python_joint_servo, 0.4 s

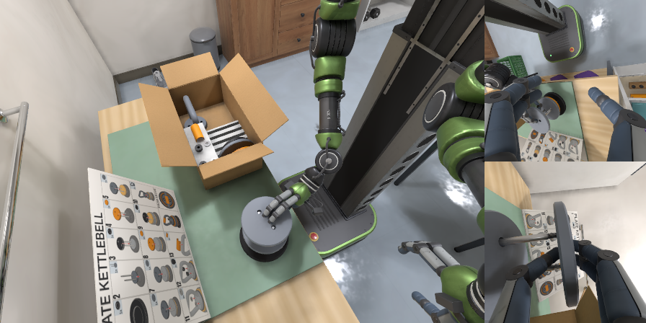R joints -64 3 55 -74 -40 101, 446 143 154, 95 28 12, -11 -4 99, 5, tips 0 -13 144, 12 9 146, -12 9 146. L joints 46 -14 125 -6 -97 -157, 265 391 263, -15 -40 -90, 30 85 -43, 70, tips 0 44 145, 12 -43 147, -12 -43 147. Torso joints 780. Base. Camera 575 333 776, -18 -52 -83, -92 40 -5
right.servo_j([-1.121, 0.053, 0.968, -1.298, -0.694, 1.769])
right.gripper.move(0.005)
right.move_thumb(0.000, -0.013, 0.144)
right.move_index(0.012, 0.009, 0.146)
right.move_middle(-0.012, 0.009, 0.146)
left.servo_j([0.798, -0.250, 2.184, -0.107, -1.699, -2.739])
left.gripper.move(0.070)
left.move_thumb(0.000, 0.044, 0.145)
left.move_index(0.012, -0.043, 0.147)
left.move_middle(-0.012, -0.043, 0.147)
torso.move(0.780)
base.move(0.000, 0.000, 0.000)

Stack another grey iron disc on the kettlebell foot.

right.servo_j([-1.120, 0.100, 0.843, -1.395, -0.676, 1.890])
right.gripper.move(0.000)
right.move_thumb(0.000, 0.017, 0.127)
right.move_index(0.012, -0.014, 0.133)
right.move_middle(-0.012, -0.014, 0.133)
left.servo_j([0.799, -0.251, 2.184, -0.107, -1.697, -2.740])
left.move_thumb(0.000, 0.044, 0.146)
